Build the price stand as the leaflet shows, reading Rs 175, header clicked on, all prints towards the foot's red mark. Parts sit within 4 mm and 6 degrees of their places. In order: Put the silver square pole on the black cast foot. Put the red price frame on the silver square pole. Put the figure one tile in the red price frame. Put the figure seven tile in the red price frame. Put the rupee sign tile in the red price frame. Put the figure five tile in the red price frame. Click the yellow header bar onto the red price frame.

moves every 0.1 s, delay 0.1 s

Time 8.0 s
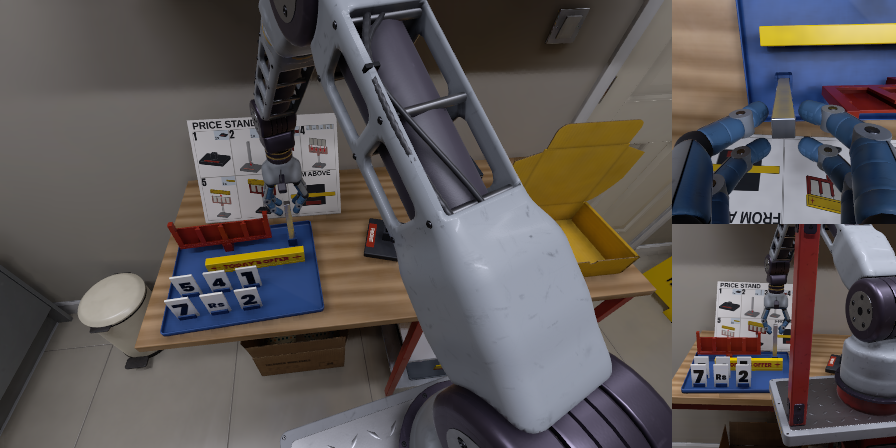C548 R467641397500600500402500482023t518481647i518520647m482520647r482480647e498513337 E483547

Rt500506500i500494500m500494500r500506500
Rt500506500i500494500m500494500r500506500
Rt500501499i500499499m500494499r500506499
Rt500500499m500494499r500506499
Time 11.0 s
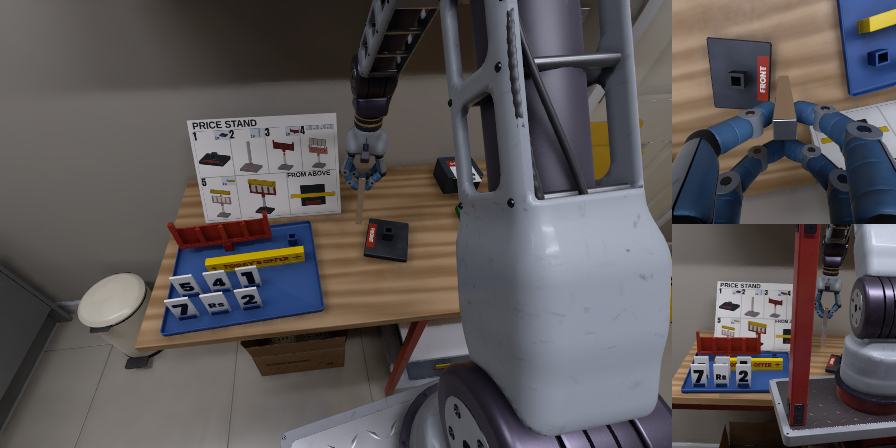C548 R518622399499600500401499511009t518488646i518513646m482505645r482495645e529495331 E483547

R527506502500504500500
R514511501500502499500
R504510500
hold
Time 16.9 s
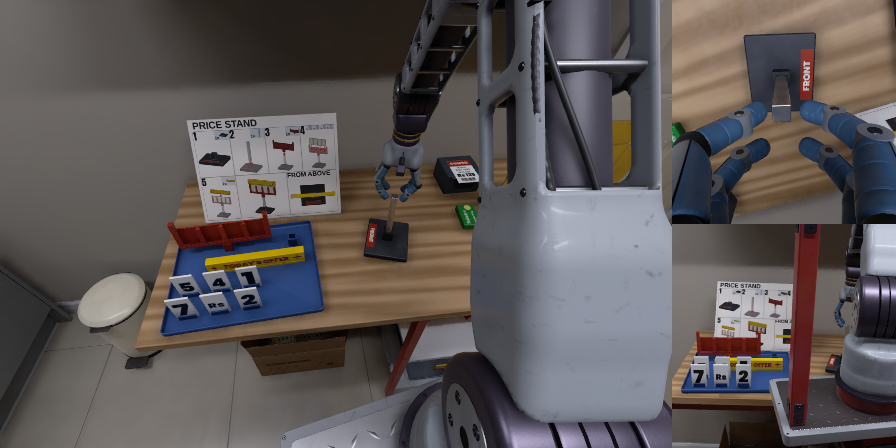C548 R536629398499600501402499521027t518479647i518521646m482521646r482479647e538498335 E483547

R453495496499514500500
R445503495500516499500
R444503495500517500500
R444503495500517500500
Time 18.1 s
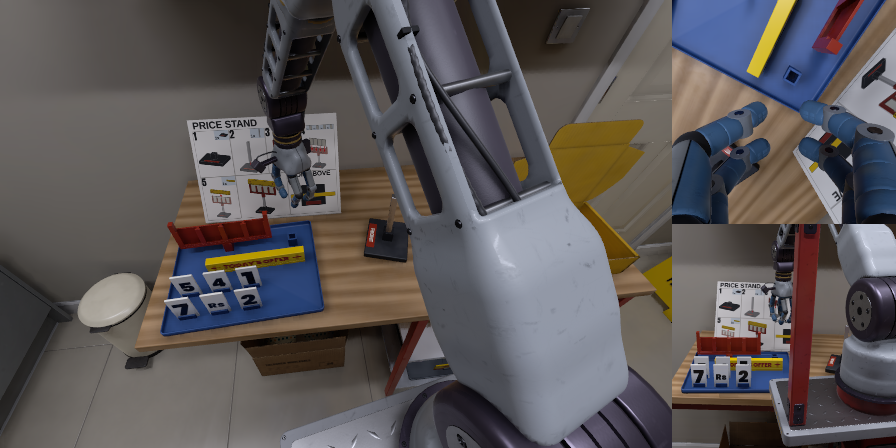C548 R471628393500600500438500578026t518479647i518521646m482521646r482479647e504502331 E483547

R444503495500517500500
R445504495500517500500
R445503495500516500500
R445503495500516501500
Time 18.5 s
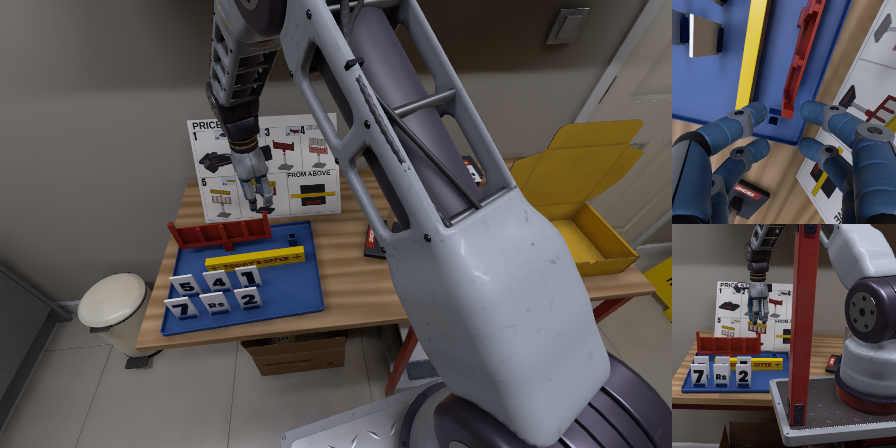C548 R448630391501600500459500591026t518479647i518521646m482521646r482479647e492509330 E483547

R447503495500516501500
R454504495500515500500
R462506496500512500500
R476511498500507501500
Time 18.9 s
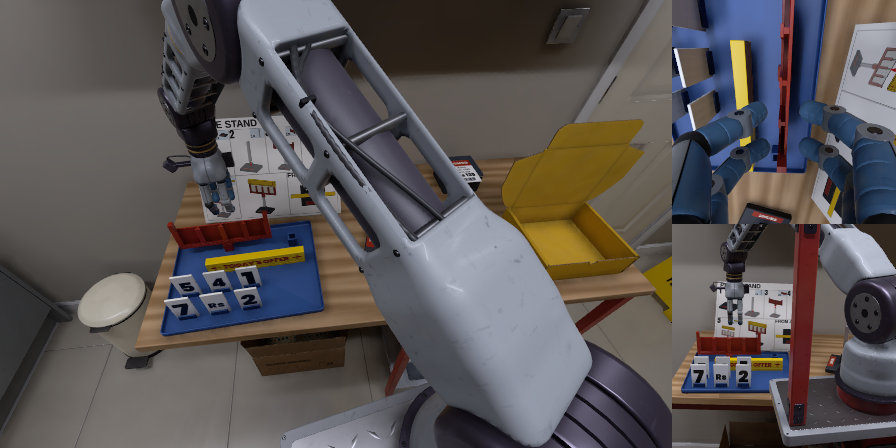C548 R427631389501600500479501598026t518479647i518521646m482521646r482479647e480518329 E483547

R490514500500503501500
R498510500
hold
hold
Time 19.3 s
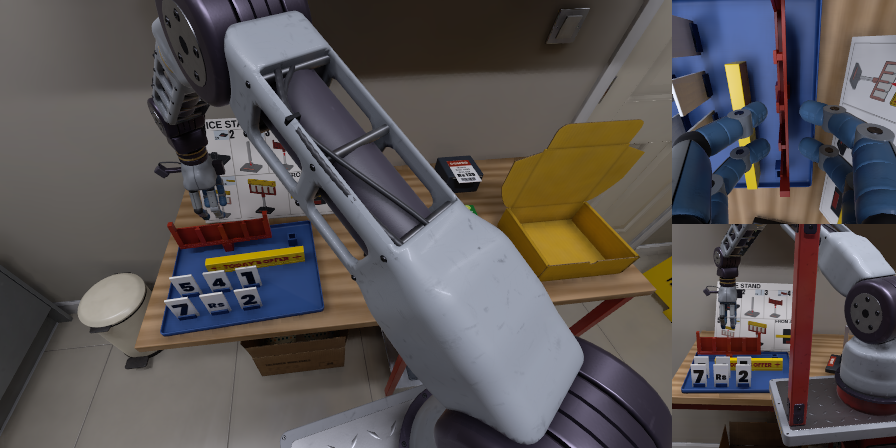C548 R423635388500600499484501599026t518479647i518521646m482521646r482479647e476523329 E483547

hold
R500510501t500502500i500498500m500498500r500502500
R500520501t500505500i500496500m500496500r500504500
R500530501t500502500i500498500m500499500r500501500
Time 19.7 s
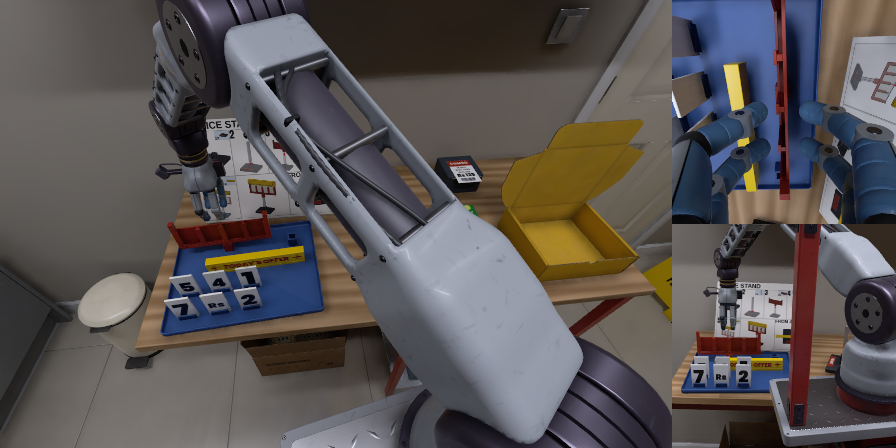C548 R423638389500600499484501599024t518480647i518520646m482520646r482480647e476523330 E483547

R500531501t500506498i500492497m500491497r500509497
R500529501t500501500i500499500m500499500r500501500
R500520500501500500500t500502500i500498500m500497500r500503500
R500510500t500506498i500492498m500492498r500508498
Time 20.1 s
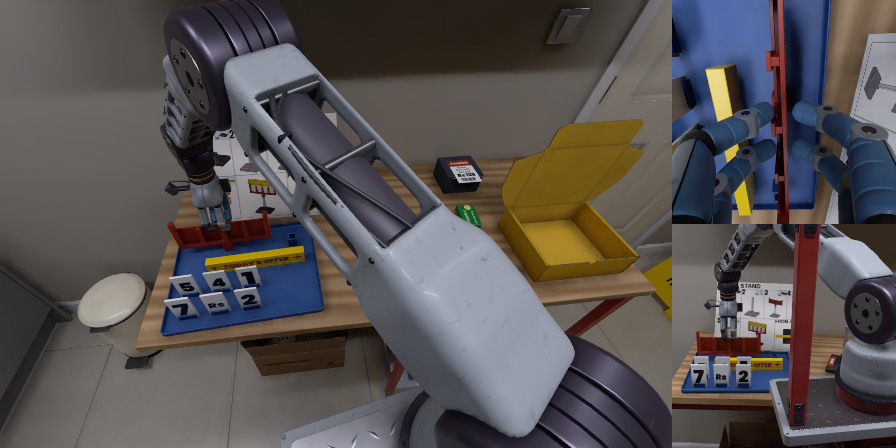C548 R423650389500600499484501599015t518484646i518516645m482515646r482485646e474531332 E483547

Rt500500501i500501500m500501500r500500501
Rt500497501i500502501m500503501r500497501
hold
hold
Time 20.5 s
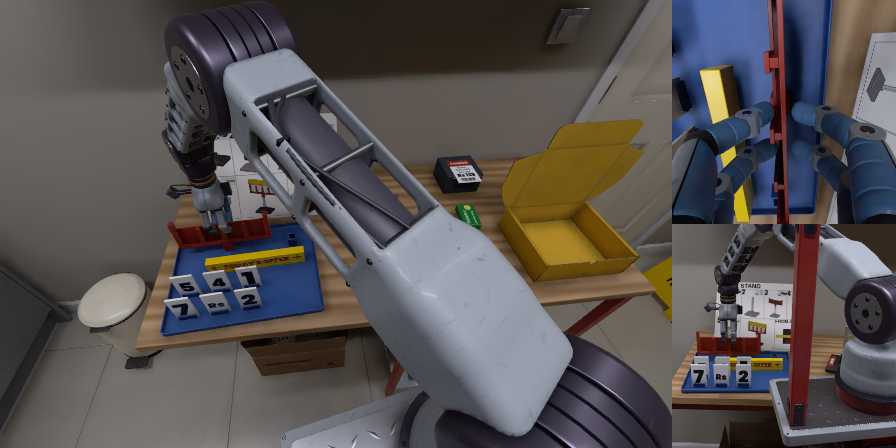C548 R423651389500600500484500599015t518484647i518515646m482515646r482485646e473532333 E483547

hold
hold
R500500499
hold
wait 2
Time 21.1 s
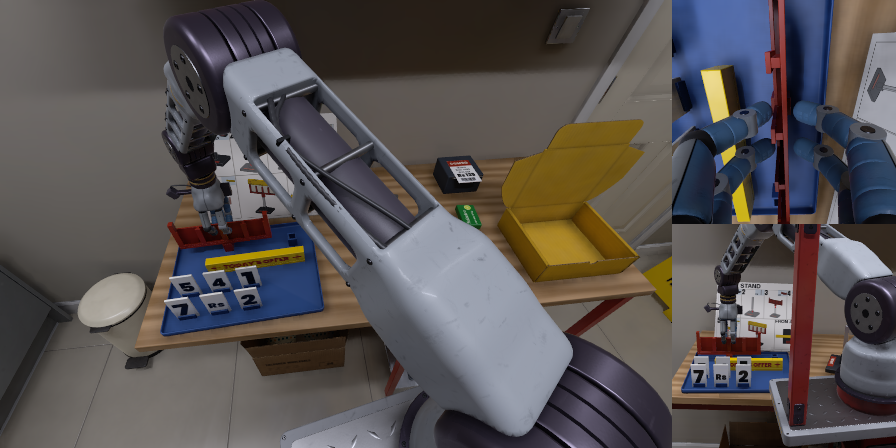C548 R423651389500600500484500599017t518483647i518516646m482516646r482484646e473532333 E483547

Rt500504500i500498500m500497500r500503500
Rt500505500i500496500m500496500r500505500
Rt500505500m500496500
Rt500505500i500496500m500495500r500505500
Rt500505500i500496500m500496500r500505500
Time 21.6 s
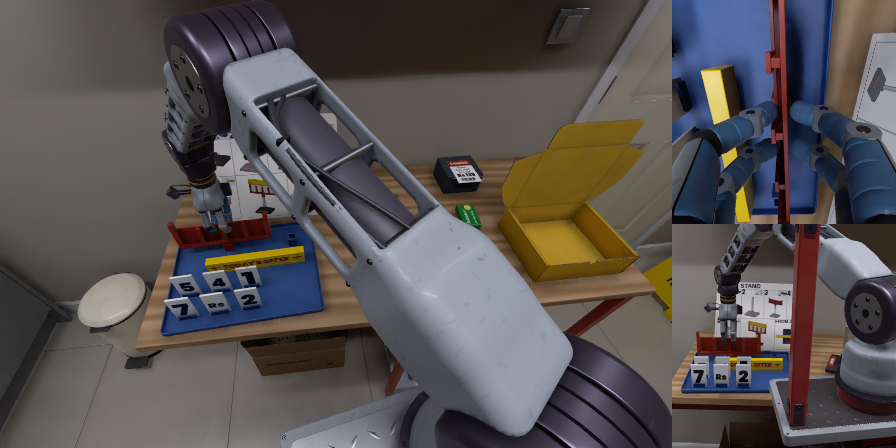C548 R423651389500600500484500599008t518488647i518513646m482512646r482488647e473532333 E483547

Rt500505500i500496500m500495500r500505500
Rt500505500i500496500m500495500r500505500
Rt500501500i500499500m500499500r500501500
Rt500511494i500484492m500484492r500516492
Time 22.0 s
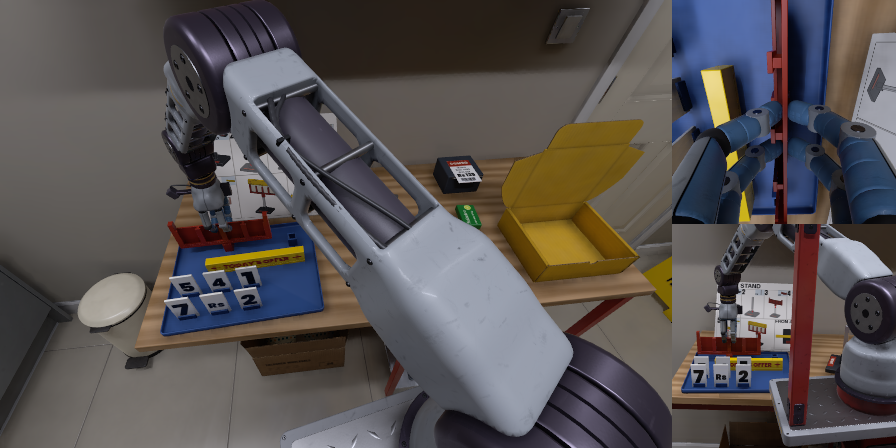C548 R423651389500600500484500599001t518493647i518510647m482509647r482492647e473532333 E483547

Rt500521487i500470482m500470481r500530481
Rt500527482i500462473m500462473r500538472
hold
R500497500i500463474r500536474
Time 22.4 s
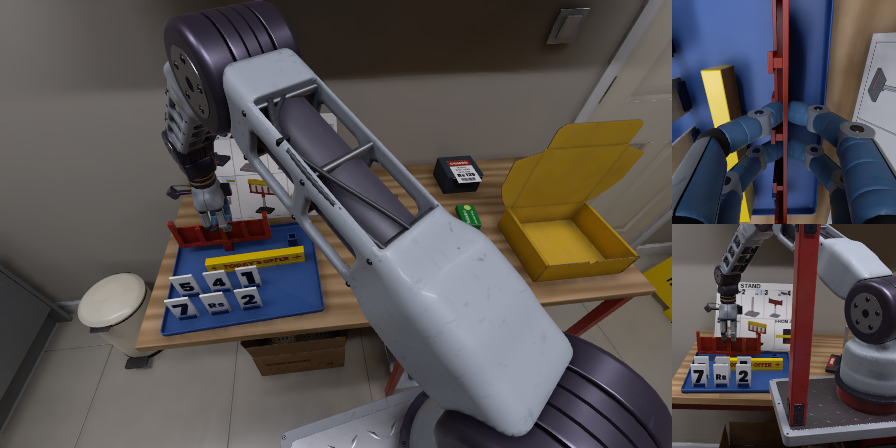C548 R423651389500600500484500599000t518495646i518508646m482507646r482494646e473532333 E483547

R500493500m500464474
R500489500t500525484
R499486501
R499483501
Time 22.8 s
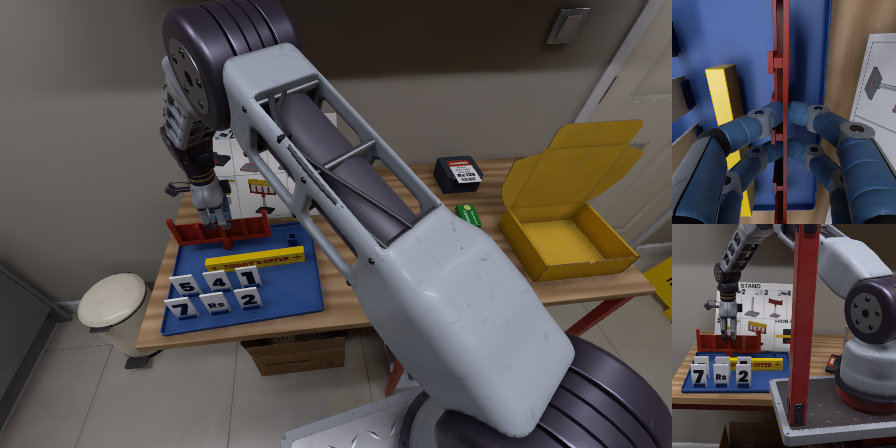C548 R423648389500600500484500599000t518495646i518508646m482507646r482494646e474531332 E483547

R500481500
R501479500
R500476500
R508474501500504500500
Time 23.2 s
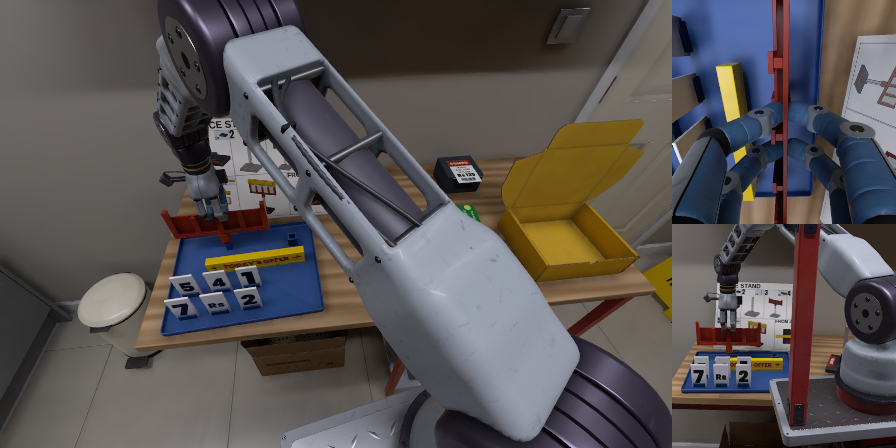C548 R423640389500600500484500599000t518495646i518508646m482507646r482494646e475526331 E483547

R521473501500511500500
R537475502500518500500
R547479502499524500500
R553482503499527500500
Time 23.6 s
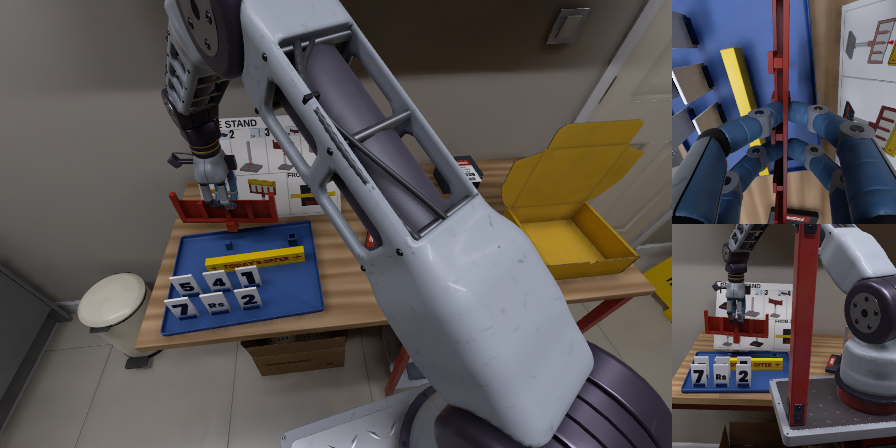C548 R433630389500600500502500600000t518495646i518508646m482507646r482494646e481516329 E483547

R554483504500528499500
R554483503500528499500
R554483503500528499500
R555483503500528499500
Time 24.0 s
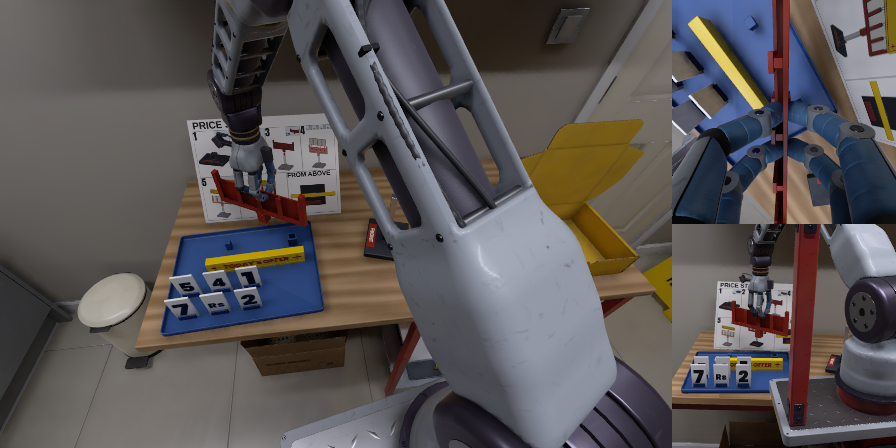C548 R456623390500600500541500591000t518495646i518508646m482507646r482494646e494505327 E483547

R554483503500528499500
R554483503500528500500
R554483503500528500500
R555483504500528499500
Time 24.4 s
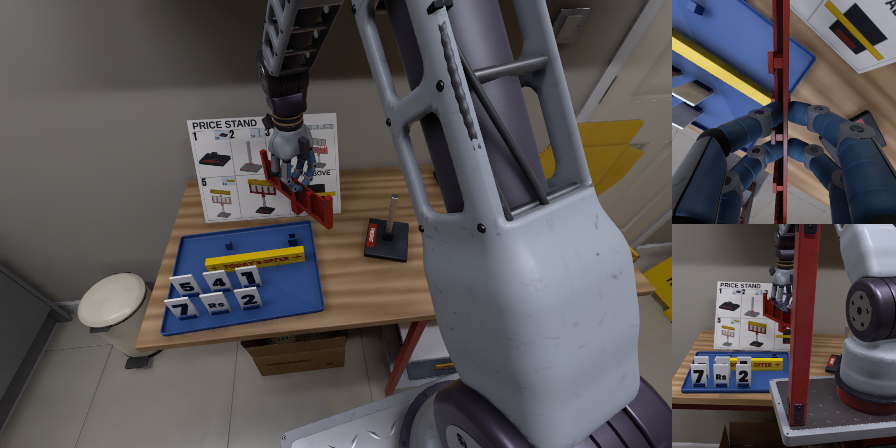C548 R478616391500600501574500568000t518495646i518508646m482507646r482494646e507496325 E483547

R554483504500528499500
R554483503500528499500
R554483503500528499500
R554483503500528499500
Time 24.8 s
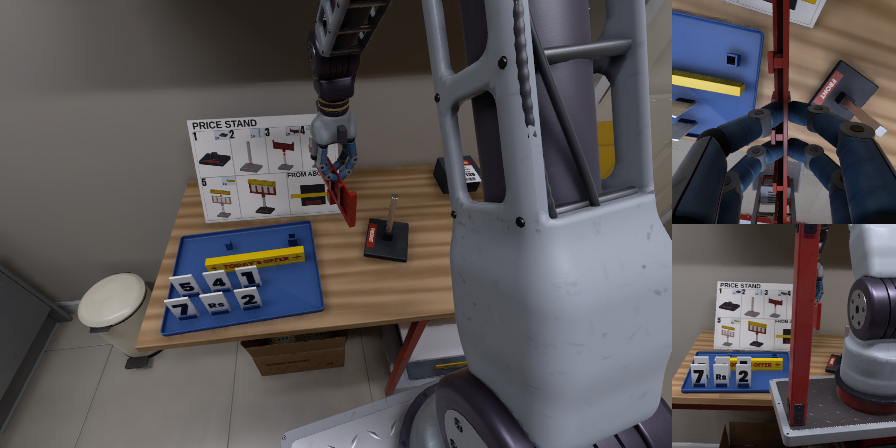C548 R501609393501600501594499533000t518495646i518508646m482507646r482494646e519489322 E483547

R554483503500528499500
R550484503500526499500
R544487503499522499500
R534494502499517500500
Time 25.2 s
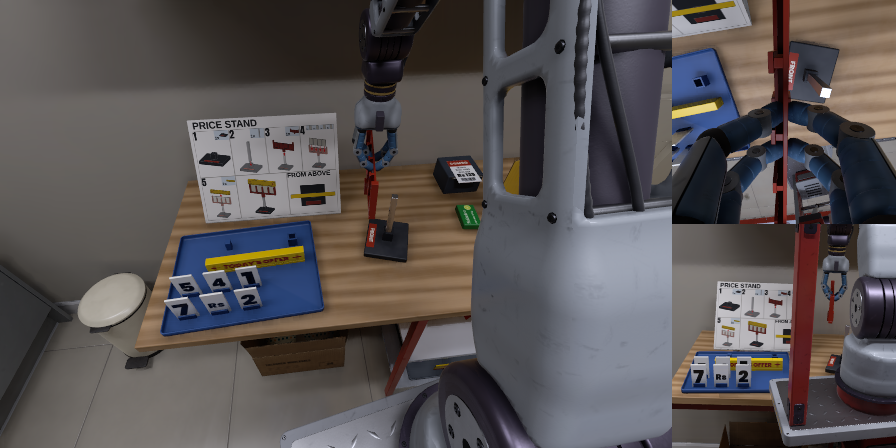C548 R522603394501600500600499495000t518495646i518508646m482507646r482494646e530485319 E483547

R522503502500511500500
R510508501500505499500
R503505500500502499500
hold
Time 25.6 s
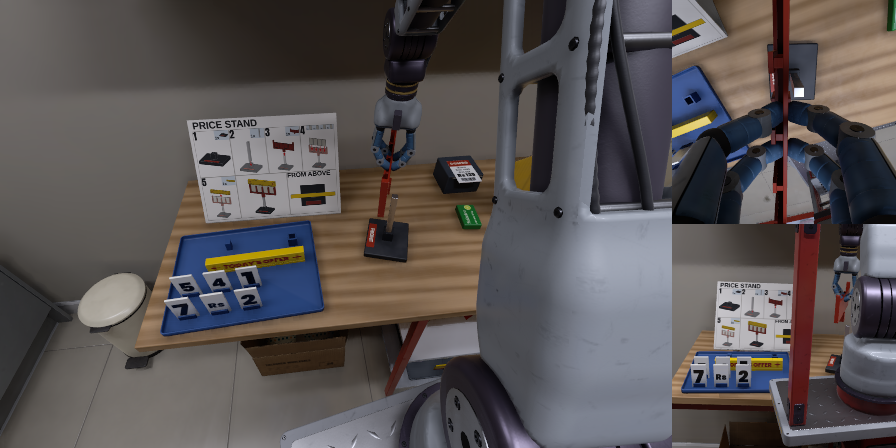C548 R530604394501600499598498481000t518495646i518508646m482507646r482494646e535485319 E483547

hold
hold
R506501500501499500500
R512501500501498501500
R516502499
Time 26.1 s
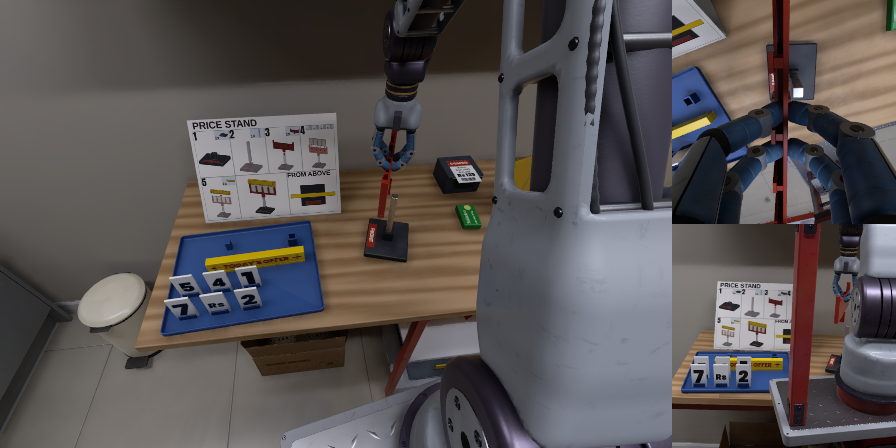C548 R531604394502600500598498481000t518495646i518508646m482507646r482494646e535485319 E483547

R515504499500499501500
R511506499500499501500
R505507500
R502504500
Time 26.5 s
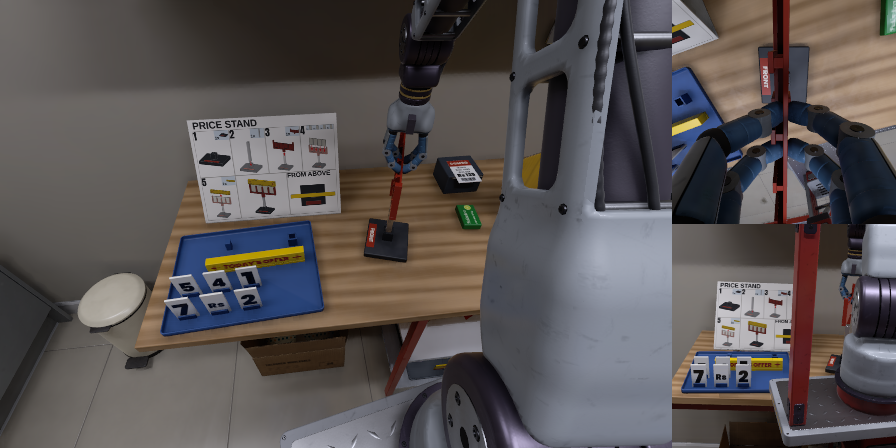C548 R537606394500600500599500483000t518495646i518508646m482507646r482494646e538485319 E483547

hold
hold
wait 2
R500501500
hold
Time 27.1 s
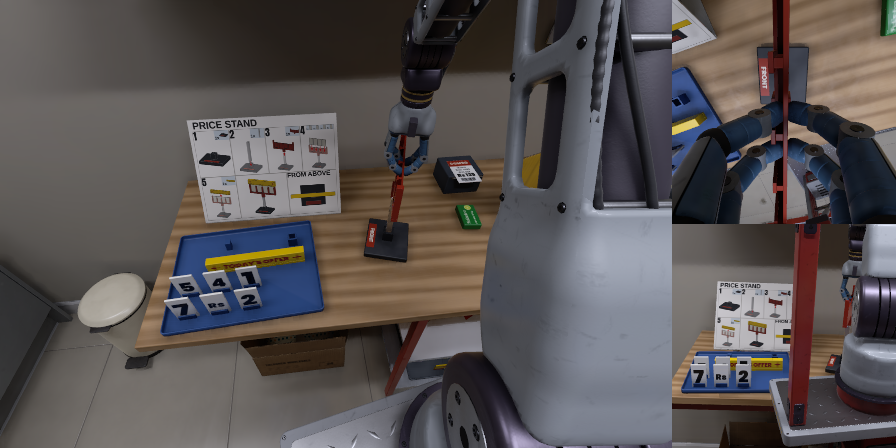C548 R537607394500600500599500483000t518495646i518508646m482507646r482494646e538486320 E483547

R500503500
R500504500
R500506500
R500505499
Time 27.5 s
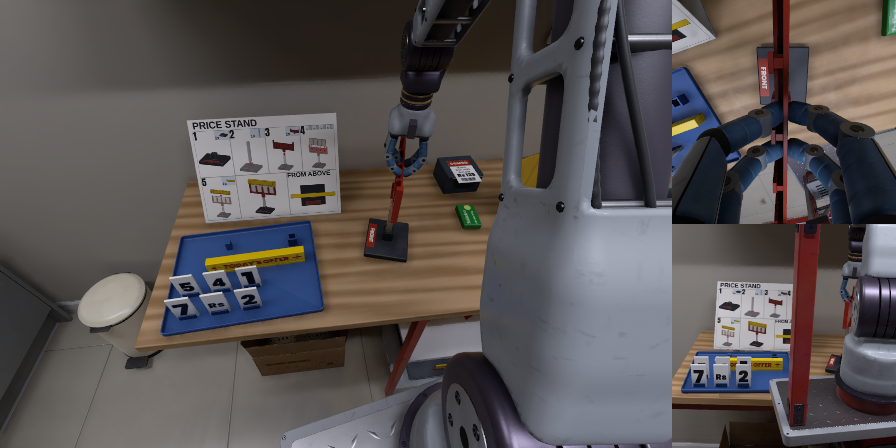C548 R537608394500600500599500483000t518495646i518508646m482507646r482494646e538486321 E483547

R500505500
R500505500
R500506500
R500505499
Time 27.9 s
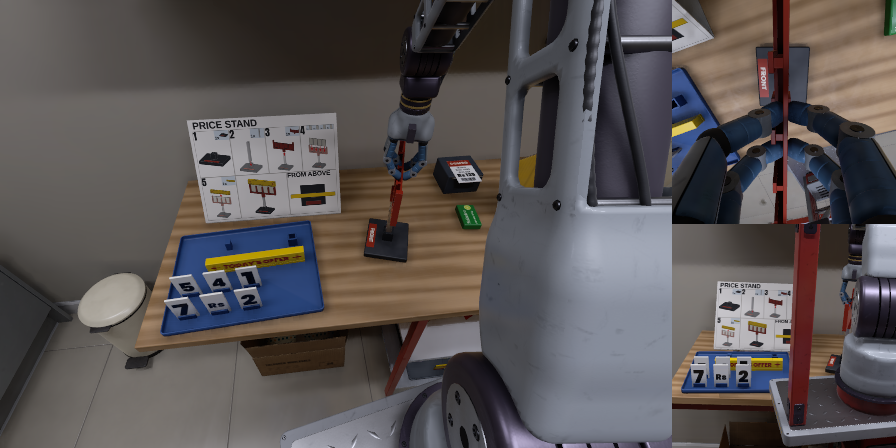C548 R537611394500600500599500483000t518495646i518508646m482507646r482494646e538487322 E483547

R500505500
R500506500
R500506500
R500505500
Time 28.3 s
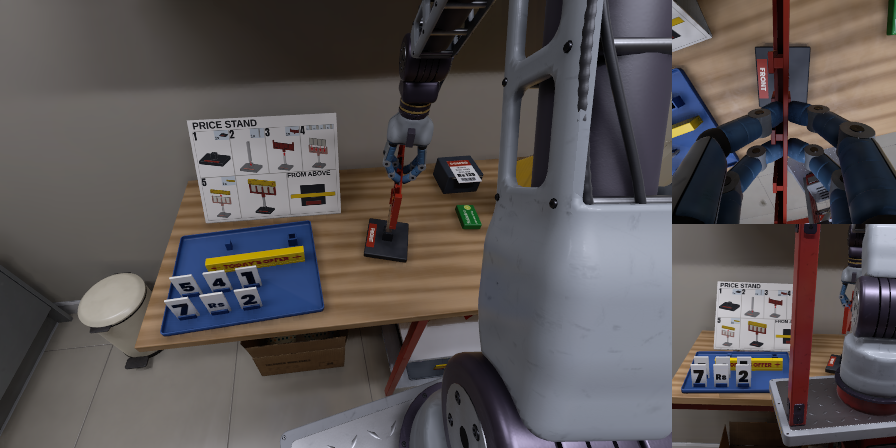C548 R537613394500600500599500483000t518495646i518508646m482507646r482494646e538488323 E483547

R500505500
R500505500
R500503500
R500500500
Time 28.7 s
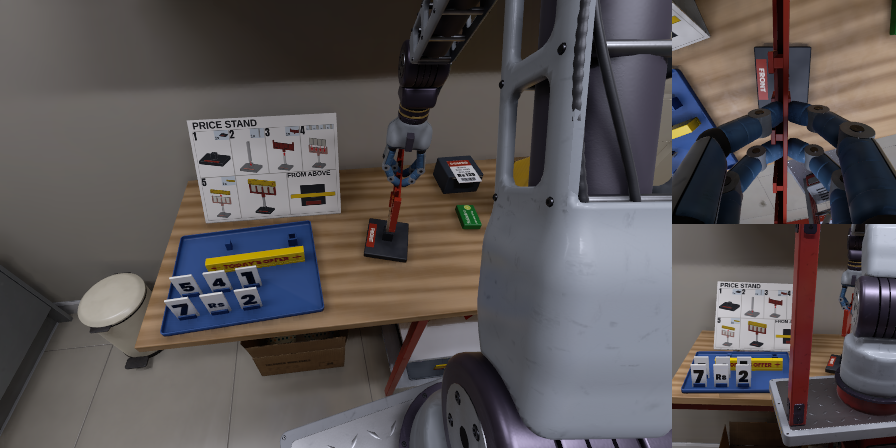C548 R537615394500600500599500483000t518495646i518508645m482507645r482494646e538489324 E483547

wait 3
Rt500524485i500463473m500464475
hold
Rt500520488i500469480m500470481r500530480
Rt500508496i500487494m500488494r500513494
Rt500499500i500500501m500500501r500500501
Ri500501500m500501500r500499500
